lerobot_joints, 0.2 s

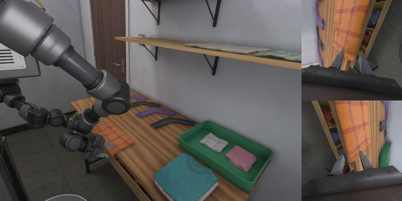R joints 49 0 -144 94 -55 -94 104, 340 -121 11, 77 5 -64, 64 8 77, 45. L joints -19 7 -54 92 59 -22 -82, 308 120 11, 76 10 -64, -64 -9 -77, 45. Torso joints 933. Base. Camera 138 -744 585, 53 74 -41, 83 -56 5
{"right_j1.pos": 49.3, "right_j2.pos": 0.4, "right_j3.pos": -143.9, "right_j4.pos": 93.7, "right_j5.pos": -54.8, "right_j6.pos": -93.9, "right_j7.pos": 103.7, "right_grip.pos": 41, "left_j1.pos": -19.2, "left_j2.pos": 6.7, "left_j3.pos": -54.4, "left_j4.pos": 92.1, "left_j5.pos": 58.7, "left_j6.pos": -22.5, "left_j7.pos": -81.7, "left_grip.pos": 41, "t1.pos": 933.3, "forward.pos": 0.0, "left.pos": 0.0, "turn_left.pos": 0.0}

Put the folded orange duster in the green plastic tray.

{"right_j1.pos": 50.1, "right_j2.pos": 0.2, "right_j3.pos": -143.0, "right_j4.pos": 92.3, "right_j5.pos": -54.8, "right_j6.pos": -92.1, "right_j7.pos": 103.0, "right_grip.pos": 41, "left_j1.pos": -17.8, "left_j2.pos": 6.9, "left_j3.pos": -53.6, "left_j4.pos": 91.9, "left_j5.pos": 57.5, "left_j6.pos": -23.9, "left_j7.pos": -81.6, "left_grip.pos": 41, "t1.pos": 933.3, "forward.pos": 0.0, "left.pos": 0.0, "turn_left.pos": 0.0}
